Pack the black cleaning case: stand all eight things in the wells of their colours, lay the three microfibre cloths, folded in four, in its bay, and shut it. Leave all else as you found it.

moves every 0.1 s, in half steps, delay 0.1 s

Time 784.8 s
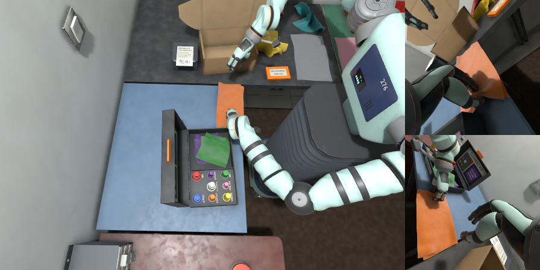C567 R536679395493600495418492443029t513519605i517560605m504560605e596610468 L532716352500600504514504401017t513481605i517452606m503451605e571663265

Lt500492499i500506499m500506499
Lt500492500i500506499m500506500
Lt500492499i500505498m500506499
Lm501504500
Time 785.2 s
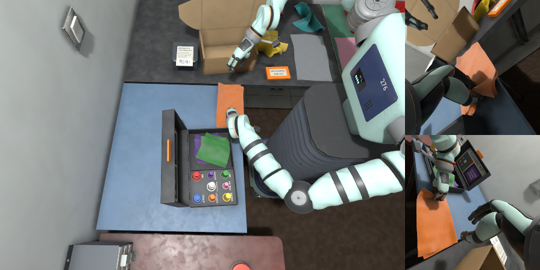C567 R536679395493600495418492443029t513519605i517560605m504560605e596610468 L532716353499600504514504401005t512475605i517457606m503458605e571663266

Lt500494499i500501500m501501500
Lt502485496i499506498m501504498
Lt503476491i499513494m501507496
Lt503471488i498517492m501509495
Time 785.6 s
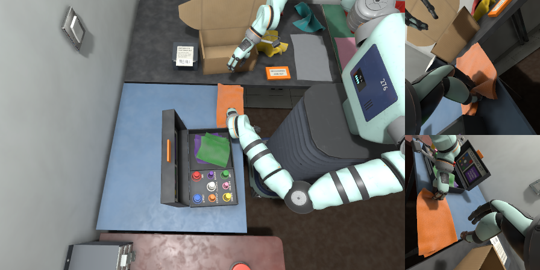C567 R536679395493600495418492443029t513519605i517560605m504560605e596610468 L532716353499600504514504401002t512474605i518458605m504460606e571663266

hold
Lt504472488
Lt504471488m502509495
Li498515492
